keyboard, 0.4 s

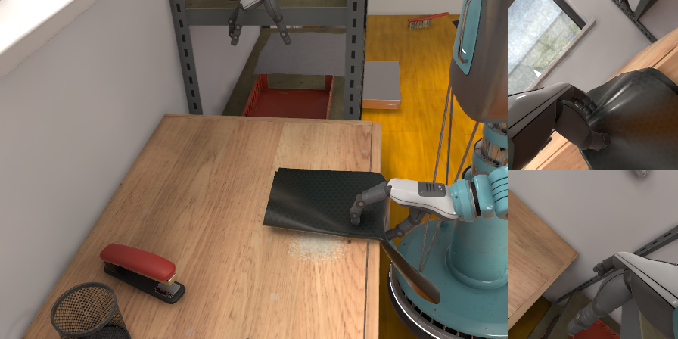R -22 449 1074, 0 100 0, -98 0 20, 96, tips 15 -12 123, 21 106 124, 4 106 125. L 157 613 646, -57 81 11, 80 58 -16, 53, tips 15 -13 124, 21 -81 126, 4 -81 126. Camera 1411, -5 60 80, 100 8 0

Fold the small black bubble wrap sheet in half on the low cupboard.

L> w1 j1 x2 index 1 1 -1 middle -1 1 0
